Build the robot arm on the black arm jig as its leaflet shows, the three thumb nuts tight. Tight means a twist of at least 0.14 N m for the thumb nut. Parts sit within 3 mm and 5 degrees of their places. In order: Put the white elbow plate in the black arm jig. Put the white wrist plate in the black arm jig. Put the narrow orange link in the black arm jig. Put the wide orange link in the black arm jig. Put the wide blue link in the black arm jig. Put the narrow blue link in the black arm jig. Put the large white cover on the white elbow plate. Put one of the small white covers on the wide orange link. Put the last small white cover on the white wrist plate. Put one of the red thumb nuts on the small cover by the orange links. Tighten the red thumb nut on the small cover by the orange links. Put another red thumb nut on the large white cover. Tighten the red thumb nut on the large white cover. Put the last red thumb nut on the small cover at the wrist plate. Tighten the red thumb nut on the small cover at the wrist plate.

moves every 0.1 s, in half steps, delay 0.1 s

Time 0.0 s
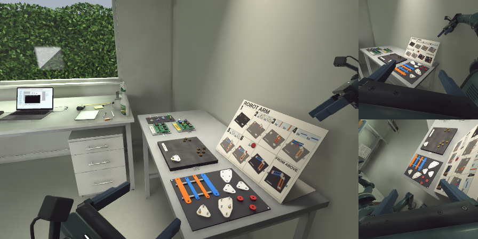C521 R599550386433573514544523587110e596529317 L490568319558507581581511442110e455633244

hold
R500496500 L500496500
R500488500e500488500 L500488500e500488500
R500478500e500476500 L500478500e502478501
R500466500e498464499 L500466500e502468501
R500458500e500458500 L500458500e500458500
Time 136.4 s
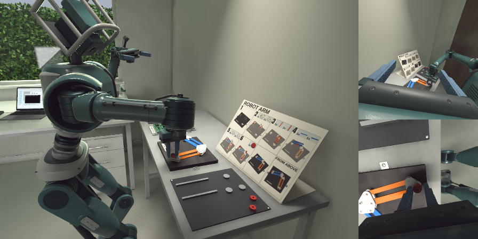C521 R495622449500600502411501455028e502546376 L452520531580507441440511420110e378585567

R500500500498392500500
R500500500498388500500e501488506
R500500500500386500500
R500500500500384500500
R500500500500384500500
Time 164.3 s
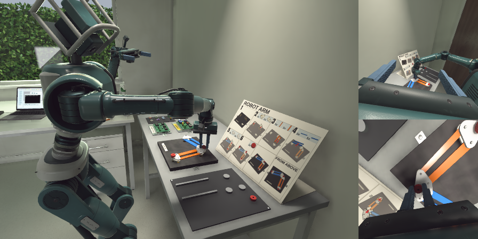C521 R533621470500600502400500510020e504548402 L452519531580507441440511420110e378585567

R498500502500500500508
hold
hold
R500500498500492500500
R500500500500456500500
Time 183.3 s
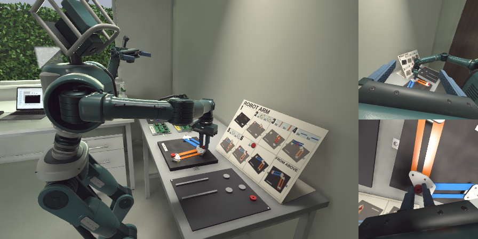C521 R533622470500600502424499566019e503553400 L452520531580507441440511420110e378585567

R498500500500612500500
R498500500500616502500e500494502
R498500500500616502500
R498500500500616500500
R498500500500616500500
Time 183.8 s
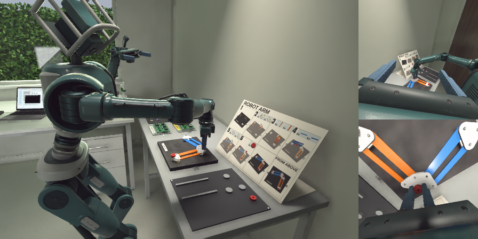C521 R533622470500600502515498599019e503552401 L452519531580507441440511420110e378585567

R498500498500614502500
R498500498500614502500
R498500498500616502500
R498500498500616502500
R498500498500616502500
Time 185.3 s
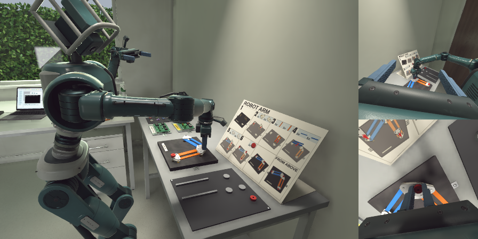C521 R533622470501600503486503401020e504550401 L452520531580507441440511420110e378585567

R496500501500614502500
R496500501502616502500
R496500501500616502500
R496500501500612502500
R496500501500600502500
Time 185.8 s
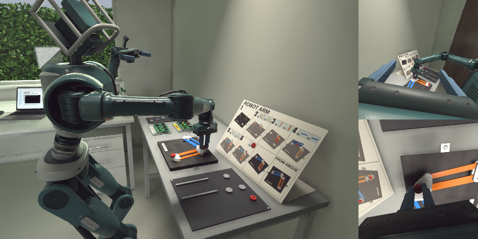C521 R533622470500600502407501462020e503549401 L452519531580507441440511420110e378585567

R498500502500564502500
hold
R498500502500504500500
hold
hold
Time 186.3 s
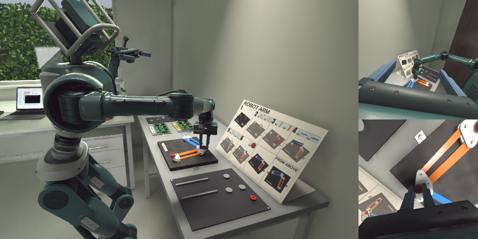C521 R533622470500600502400500510020e503549402 L452520531580507441440511420110e378585567

R498500500500498502514
R498500500500498502508
R500500500500500500500
hold
R500500500500492500500
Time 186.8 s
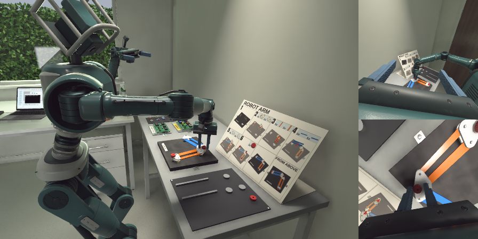C521 R532622470499600502400499509028e503549402 L452520531580507441440511420110e378585567

R500500500500454500500
R500500500500412500500
R500500500500390500500
R500500500500386500500
R500500500500384500500
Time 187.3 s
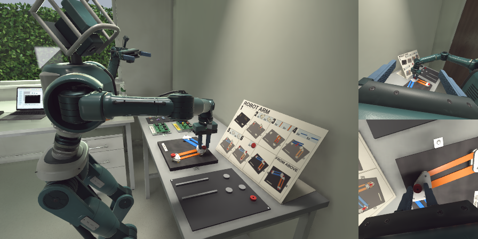C521 R532622470500600502409501459028e503550402 L452520531580507441440511420110e378585567

R500500500500386500500
R500500500500384500500
R500500500500384500500
R500500500500386500500
R500500500500386500500e500496500
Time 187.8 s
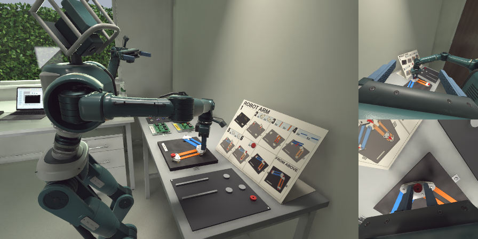C521 R533622470500600502490502401028e503551401 L452520531580507441440511420110e378585567

R500500500500384500500
R500500500500384500500
R500500500500384500500
R500500500500386500500
R500500500500384500500
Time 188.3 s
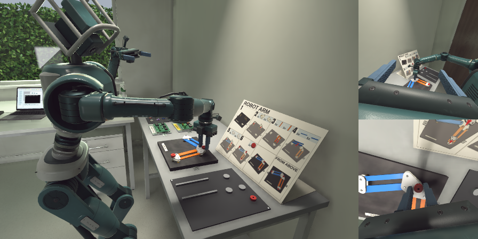C521 R533622470500600502581501441028e503551401 L452520531580507441440511420110e378585567

R500500500500384500500
R500500500500384500500
R500500500500386500500
R500500500500386500500
R500500500500386500500
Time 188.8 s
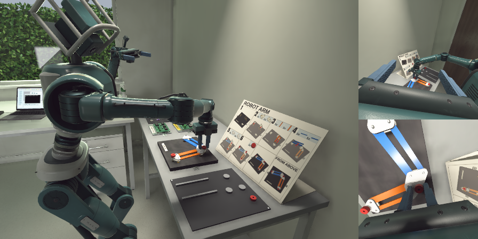C521 R533622470500600502591499541028e503552401 L452520531580507441440511420110e378585567

R500500500500386500500
R500500500500384500500
R500500500500384500500
R500502500500384500500
R500502500500386500500
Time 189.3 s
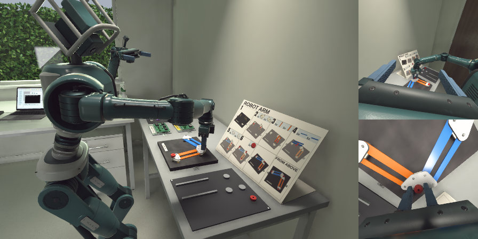C521 R533622470500600502511498599028e503552400 L452520531580507441440511420110e378585567

R500500500500396500500
R500498500500432500500
hold
R500500500
R500500500498500500472
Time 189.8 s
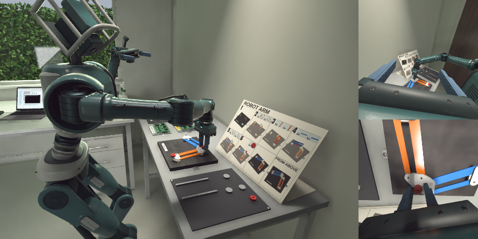C521 R532622470500600503443498582028e503553400 L452520531580507441440511420110e378585567

hold
R500500500500500500500
hold
R498500500500506500500
R498500500500536500500
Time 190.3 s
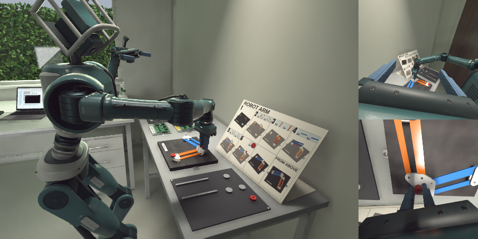C521 R533622470500600502443498582020e503553401 L452520531580507441440511420110e378585567

R500500500500568500500e500494500
R500500500500594500500
R500500500500608500500
R500500500500614500500
R500500500500616500500
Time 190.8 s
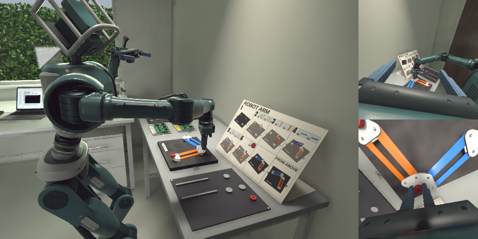C521 R533622470500600502503498600020e503552401 L452520531580507441440511420110e378585567

R500500500500616500500
R500500500500616500500
R500500498500614500500e500490500
R498500498500614500500
R498500498500614500500
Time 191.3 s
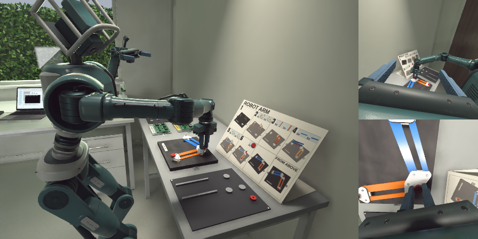C521 R533622470500600502588499548020e503552401 L452519531580507441440511420110e378585567

R498500498498616502500
R497500496498616502500
R495500497498616502500
R495500497500614502500
R496500499500614502500
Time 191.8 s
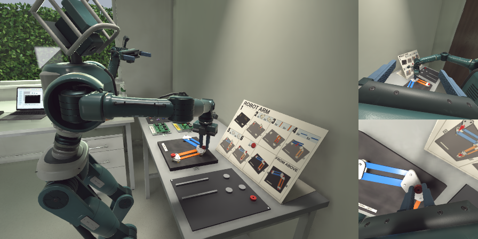C521 R533622470501600502590501457020e503551401 L452520531580507441440511420110e378585567

R496500499498616502500
R494502499498614502500
R494500499500616502500
R494500499500616502500e500492500
R494502501501616504500
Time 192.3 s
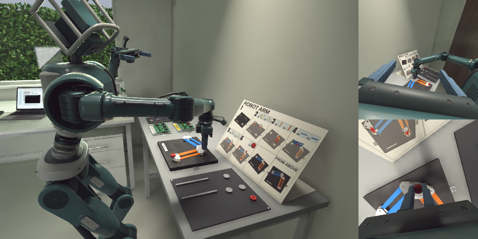C521 R533622470501600502509502400020e503551401 L452520531580507441440511420110e378585567

R494502501501616504500
R494502501500618502500
R496502501500614502500
R500502498498596502500
R499502496498578502500
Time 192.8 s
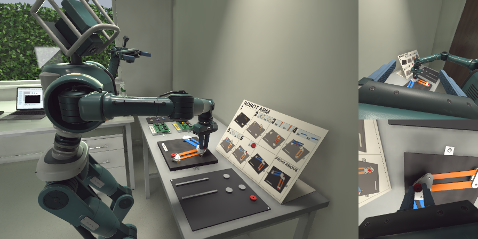C521 R532622470500600503414502449020e504549401 L452520531580507441440511420110e378585567

R497500496498566500500
R498500498498558500500
R498500498498544502500
R498500498500530502500
hold
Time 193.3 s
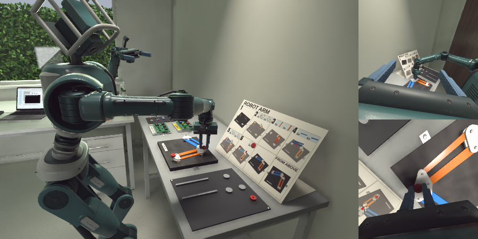C521 R533622470500600502400500503021e503549402 L452520531580507441440511420110e378585567

hold
hold
R498500498500502500515
R498500498500502500511
R498500500
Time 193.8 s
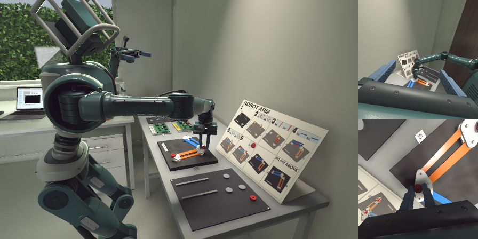C521 R533622470500600502400500509026e504549401 L452520531580507441440511420110e378585567

hold
R500492500
R501476496
R505466491500492500500
R508470487500482500500
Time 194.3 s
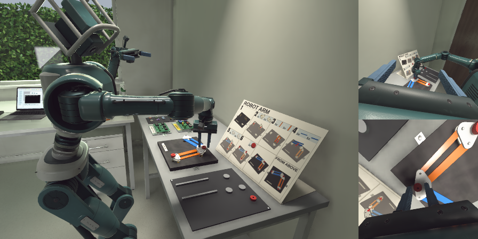C521 R533620470500600502400500509031e504548401 L452520531580507441440511420110e378585567

R511476480500472502500
R514478471498464502500
R517480465498462500506
R520484460500462500500
R520488460500460500500
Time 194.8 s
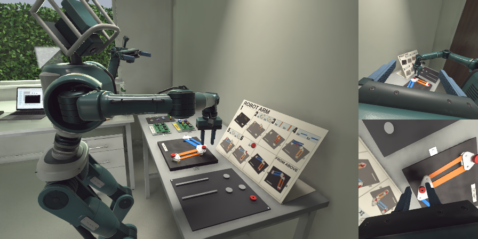C521 R536613463500600502402500480037e504545395 L452520531580507441440511420110e378585567

R517492465500460500500
R515494469500462500500
R515496469500462500500
R517498467500462500500
R517500465500462500500
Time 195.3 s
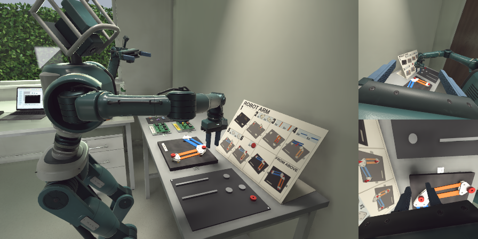C521 R541611454500600502415501447037e504544388 L452520531580507441440511420110e378585567

R518500463500462500500
R518500463500460500500
R518500463500460500500e496494476
R518500463500462500500
R518500463500462500500
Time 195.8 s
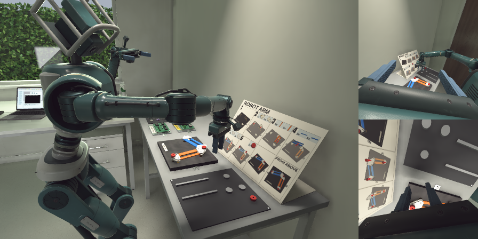C521 R545611445500600502436501423037e503544382 L452520531580507441440511420110e378585567

R518500463500462500500
R518500463500462500500
R518500463500462500500
R518500463500462500500
R518500463500460500500
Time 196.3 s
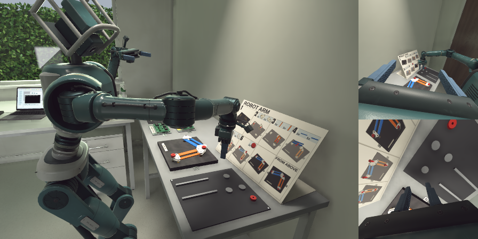C521 R550611435500600502466502406037e503544376 L452520531580507441440511420110e378585567

R518500463500460500500
R518500461500462500500
R518500463500462500500
R518500463500462500500
R518500463500460500500
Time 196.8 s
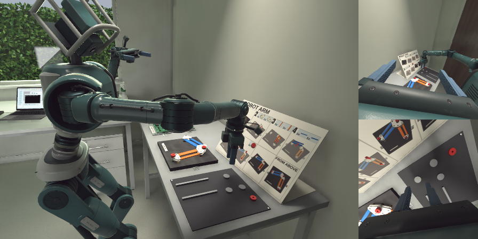C521 R556611424500600502505502400037e502545372 L452519531580507441440511420110e378585567

R518500463500462500500
R518500463500462500500
R518500463500462500500
R518502463500460500500
R516502463500460500500
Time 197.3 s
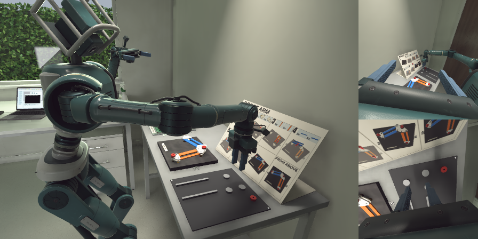C521 R560611415500600502536502407037e501546369 L452520531580507441440511420110e378585567

R517504465500462500500
R517506467500462500500
R517510469502460500500
R515512469502460500500
R515516469500462500500
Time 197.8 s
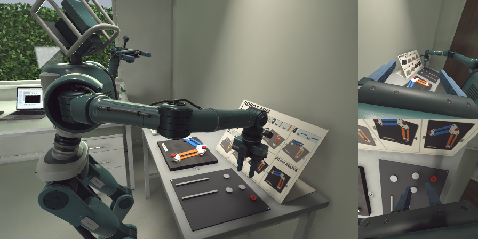C521 R565612406500600502566502425037e500548367 L452520531580507441440511420110e378585567

R515520469500462500500
R514522471500460500500
R514524471500462498500
R512526476500464498500
R511526478500468500500
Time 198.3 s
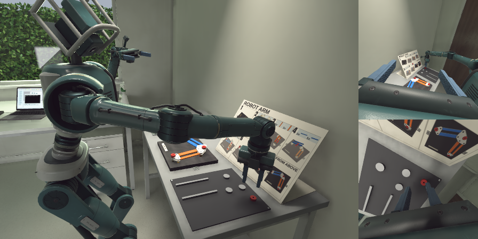C521 R569617398500600502588501453037e500551368 L452520531580507441440511420110e378585567

R508522485500474500500
R506514489500482500500
R503508493500488500500
hold
hold
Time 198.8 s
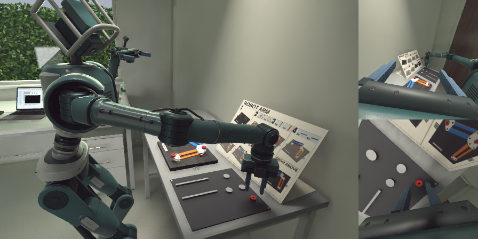C521 R571622394500600502596501473037e501554369 L452520531580507441440511420110e378585567

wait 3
R502512500
R502524500500502498500
R502532502
R502528500500500498500
R500524500
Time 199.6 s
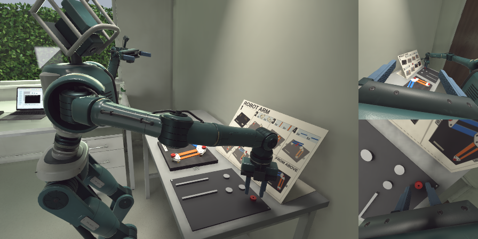C521 R571626394500600502596500472037e501556370 L452520531580507441440511420110e378585567

R500520500
R502512500
hold
R500500500
hold
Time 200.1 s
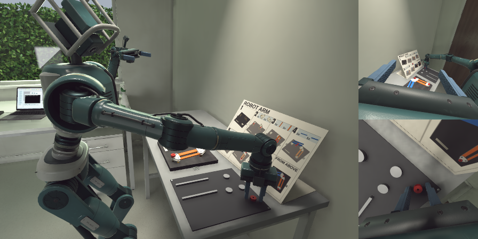C521 R571631394501600502596500472037e501558372 L452520531580507441440511420110e378585567

R500500500500500500463
hold
hold
hold
hold
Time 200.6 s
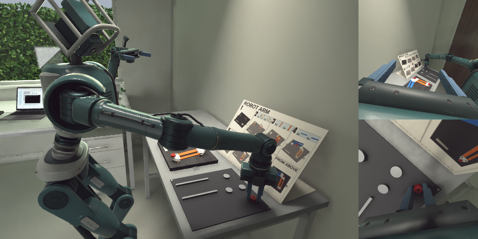C521 R571631394501600502596500472021e501558372 L452520531580507441440511420110e378585567

hold
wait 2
R498484502
R497464507500498500500
R489450520500490500500
R480444538500480500500
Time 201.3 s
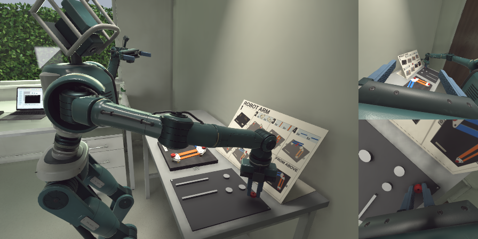C521 R571627395501600502596500473020e501556370 L452520531580507441440511420110e378585567

R469442558500470500500
R463444573500464500500e499462492
R458460582500462500500
R455474584500462502500
R453490588500462502500
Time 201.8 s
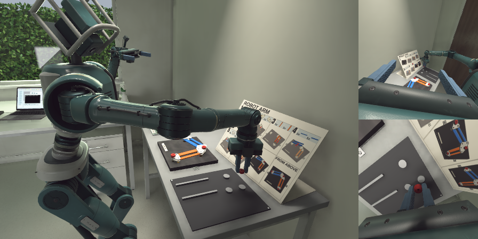C521 R561613413502600502600498503020e500548367 L452520531580507441440511420110e378585567

R452496593500462500500
R450500595500462500500
R450500595502464500500
R450500595502464500500
R452500593500462500500
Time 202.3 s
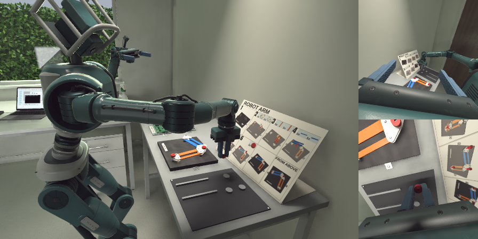C521 R549612435501600502594498534020e502547375 L452520531580507441440511420110e378585567

R450500595500462500500
R450500595500462500500
R450500595500462500500
R450500593500462500500e503498570
R450500595500464500500e498496573
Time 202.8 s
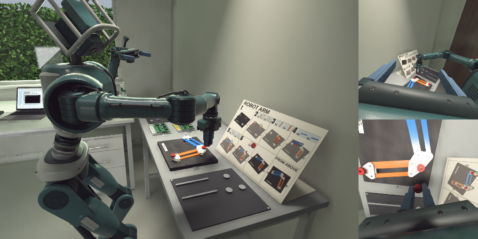C521 R536612459501600502577498564020e504547390 L452520531580507441440511420110e378585567

R450500595500462498500
R450500595500462498500
R450502593502462500500
R452506593502462500500
R453512588500464500500
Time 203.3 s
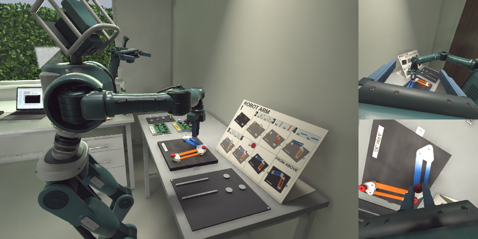C521 R521612486501600502548498588020e502548411 L452520531580507441440511420110e378585567

R458514582500468498500
R464516569500472498500
R474514551500480500500
R481510533500486500500
R491504518502492500500
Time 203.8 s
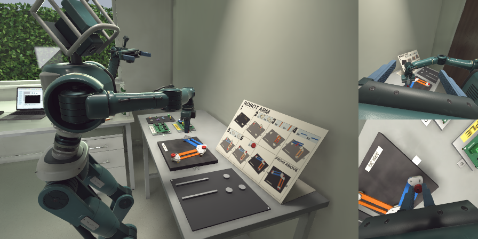C521 R512616504501600502525498597020e494551430 L452520531580507441440511420110e378585567

hold
hold
hold
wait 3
R498504498498500502500
R496508499
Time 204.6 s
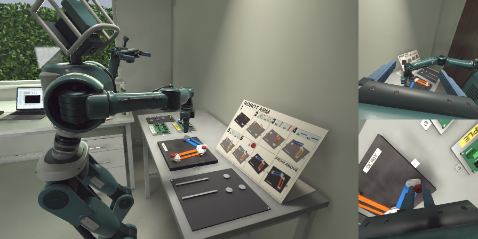C521 R511616506501600503522497597020e493551431 L452520531580507441440511420110e378585567

R496510501498500502500
R498510500
R500510500
R500510500
R500510500
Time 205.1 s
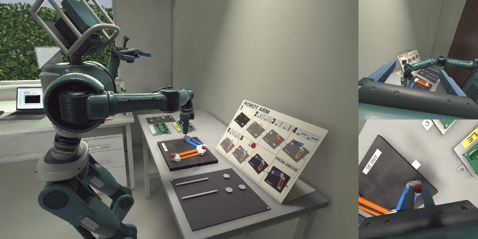C521 R510618506499600502522499597020e493553432 L452520531580507441440511420110e378585567

R500510500
R500510498
R500508498
R500508498
R500504500
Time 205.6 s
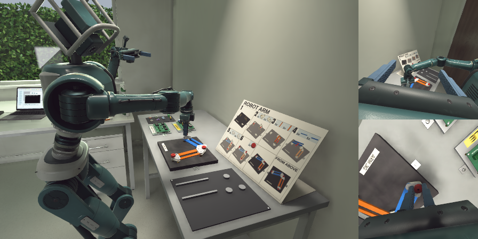C521 R510620505500600502522498597020e492554432 L452519531580507441440511420110e378585567

hold
hold
R498502500500540500500
R498502500500582500500
R498502500500606500500
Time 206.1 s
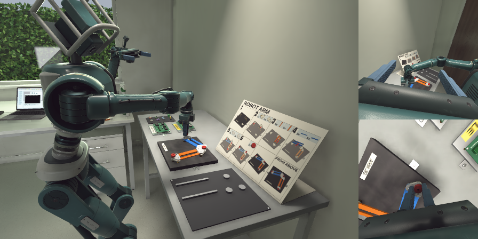C521 R511621505500600502540499592020e492554432 L452520531580507441440511420110e378585567

R498502500500612500500
R498504500500614502500
R498502498500614502500
R498502498500614500500
R498502498500616500500
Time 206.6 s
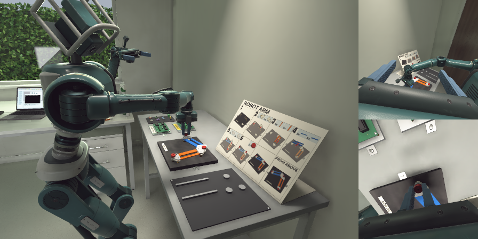C521 R511621506500600502599500515020e492554432 L452520531580507441440511420110e378585567

R498502498500616502500
R496502499500616502500
R496502499498616502500
R496502499498616502500
R496502499500616502500
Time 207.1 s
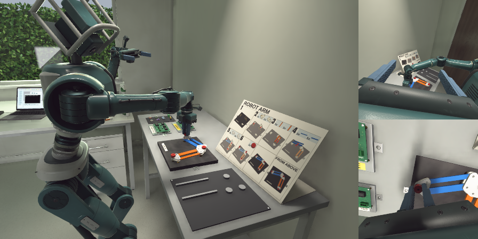C521 R511621505500600502562501422020e492554432 L452520531580507441440511420110e378585567

R496502499500614502500
R496502501500614502500
R496502501500616502500
R494502501500616502500e499490506
R496502501500616502500
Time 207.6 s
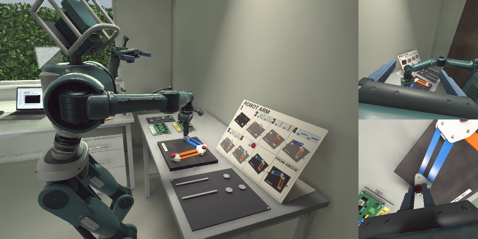C521 R511621505500600502464502407020e492554432 L452519531580507441440511420110e378585567

R496502501500616502500
R496502501500614502500
R496502503500604500500
R496502503500586500500
R496502503502552502500
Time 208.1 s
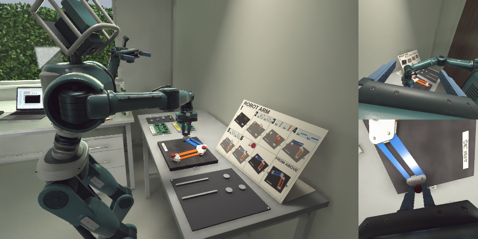C521 R511621505500600501402500479020e492552433 L452520531580507441440511420110e378585567

R496502503502520502500
hold
hold
R496502503500500502514
R496502503500498502508
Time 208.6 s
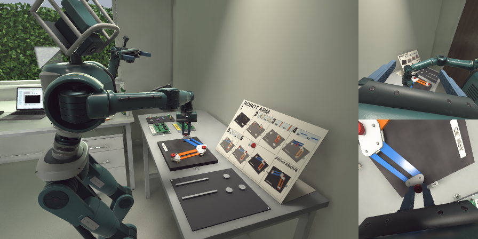C521 R511621505500600501400500495020e492552433 L452520531580507441440511420110e378585567

hold
hold
R502500500500494500500
R502500500500456500500
R500500500500414500500
